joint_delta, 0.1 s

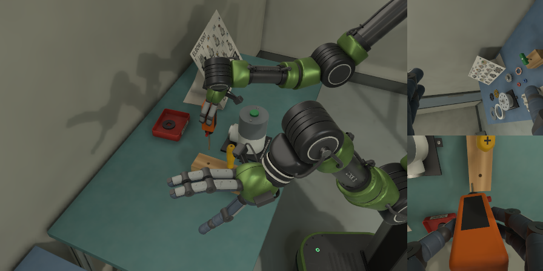R joints -14 37 64 -40 -111 -63, 686 -153 1097, 20 -5 -98, 35 94 2, 35, tips 0 -25 144, 12 26 147, -12 27 147. L joints 15 30 111 0 -109 0, 717 392 1362, 92 25 -32, -31 -8 -95, 126, tips 0 75 145, 12 -74 147, -12 -74 147. Torso joints 827. Base. Camera 696 751 1888, 1 -72 -70, -100 -1 0

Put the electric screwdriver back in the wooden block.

R478520421528509592485t500537480i500468487m500469487 L500500501500500500500 B500500500
